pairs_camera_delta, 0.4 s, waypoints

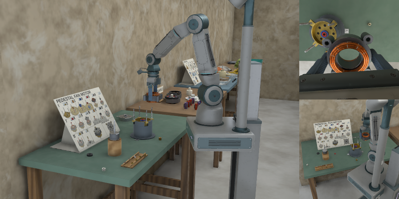R 19 -18 2055, -1 98 22, 28 -21 94, 96. Base. Camera 1450, 1 -98 -21

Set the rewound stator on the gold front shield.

position x=-56 y=+19 z=-74 rotation rx=-0.3 ry=+5.8 rz=+1.7 grip=-10 | base forward=+0 left=+0 turn_left=+0.0
